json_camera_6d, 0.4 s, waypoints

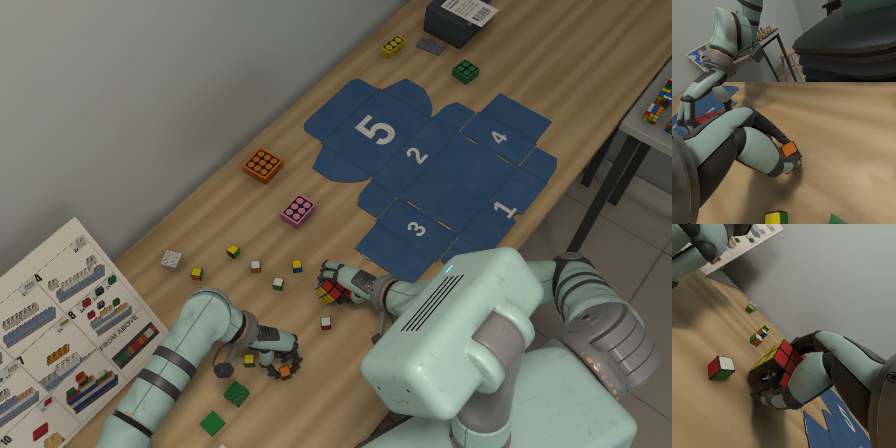R 2 119 1279, -34 26 90, -70 -71 -7, 50, tips 12 8 104, 20 70 105, 6 71 105. L -88 257 1210, 11 76 64, -94 28 -18, 8, tips 12 -24 104, 13 -53 105, 6 -36 62. Base. Camera 1185, -1 -54 -84
{"right": {"position": [0.002, 0.119, 1.279], "rotation": [-0.623, 0.658, -0.423, -0.703, -0.708, -0.067], "gripper": 0.050, "thumb": [0.012, 0.008, 0.104], "index": [0.020, 0.070, 0.105], "middle": [0.006, 0.071, 0.105]}, "left": {"position": [-0.088, 0.257, 1.210], "rotation": [0.316, 0.579, -0.752, -0.942, 0.284, -0.177], "gripper": 0.008, "thumb": [0.012, -0.024, 0.104], "index": [0.013, -0.053, 0.105], "middle": [0.006, -0.036, 0.062]}, "base": [0.000, 0.000, 0.000]}

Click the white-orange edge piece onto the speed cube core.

{"right": {"position": [0.010, 0.132, 1.285], "rotation": [-0.622, 0.660, -0.420, -0.642, -0.738, -0.208], "gripper": 0.035, "thumb": [0.018, 0.052, 0.089], "index": [0.018, 0.047, 0.101], "middle": [0.005, 0.048, 0.098]}, "left": {"position": [-0.086, 0.228, 1.201], "rotation": [0.582, 0.581, -0.570, -0.810, 0.481, -0.336], "gripper": 0.000, "thumb": [0.014, -0.035, 0.101], "index": [0.014, -0.044, 0.102], "middle": [0.006, -0.036, 0.059]}, "base": [0.000, 0.000, 0.000]}
